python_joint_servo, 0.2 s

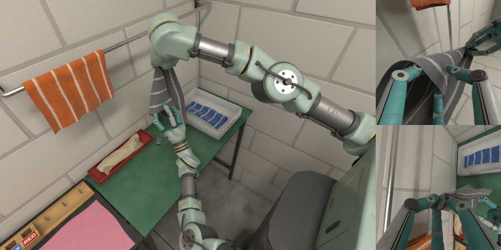R joints 121 -15 -124 18 125 -104 -83, 725 -91 1287, 60 -48 -64, -50 40 -77, 0, tips 0 -8 147, 0 5 145, -7 0 147. L joints 54 4 -62 65 -88 -54 -23, 710 -49 1118, 70 -28 66, -58 32 75, 35, tips 0 25 146, 22 -13 146, -22 -13 146. Torso joints 350. Base. Camera 260 355 1625, 44 -54 -72, -79 -61 -3
right.servo_j([2.117, -0.265, -2.166, 0.317, 2.182, -1.815, -1.449])
right.gripper.move(0.000)
right.move_thumb(0.000, -0.008, 0.147)
right.move_index(0.000, 0.005, 0.145)
right.move_middle(-0.007, 0.000, 0.147)
left.servo_j([0.946, 0.073, -1.091, 1.130, -1.540, -0.937, -0.397])
left.gripper.move(0.035)
left.move_thumb(0.000, 0.025, 0.146)
left.move_index(0.022, -0.013, 0.146)
left.move_middle(-0.022, -0.013, 0.146)
torso.move(0.350)
base.move(0.000, 0.000, 0.000)

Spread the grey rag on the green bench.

right.gripper.move(0.050)
right.move_thumb(0.000, 0.025, 0.122)
right.move_index(-0.031, -0.018, 0.108)
right.move_middle(0.034, -0.019, 0.107)
left.servo_j([0.943, 0.073, -1.091, 1.133, -1.539, -0.938, -0.400])
left.gripper.move(0.036)
left.move_thumb(0.000, 0.026, 0.147)
left.move_index(0.023, -0.013, 0.146)
